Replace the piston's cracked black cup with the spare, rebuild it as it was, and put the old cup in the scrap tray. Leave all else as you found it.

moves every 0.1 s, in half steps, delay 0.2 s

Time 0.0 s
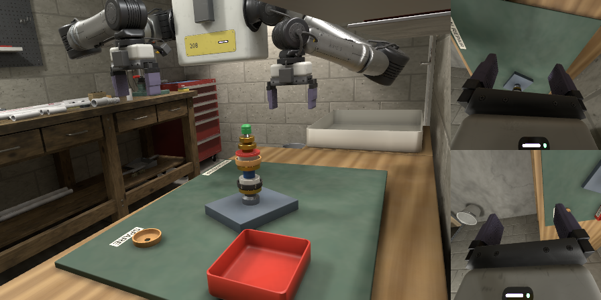C514 R447513450500600500587500450094e393472511 L543530464500600500587500450094e616507492

hold
B502500503
B508500510
B517500521
B526500533
B535499544
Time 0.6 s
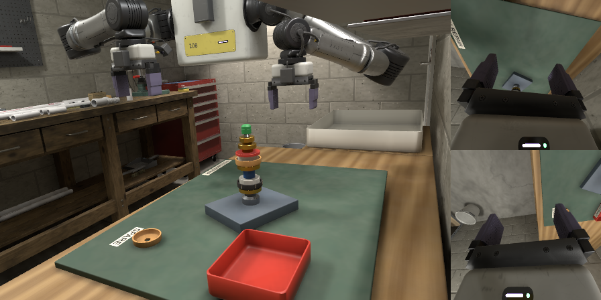C514 R448513448500600500587500452094e393472509 L544530463500600500587500451094e616507492

B543497553
B551495561
B557493568
B562489574
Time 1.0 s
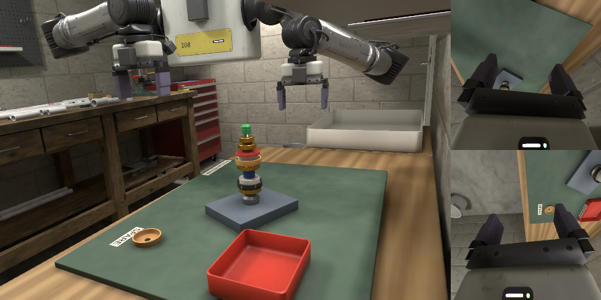C514 R456513429500600500593500463094e393472485 L549530457500600500593500463094e617507495

B565485579
B568481583
B568476584
B567471585
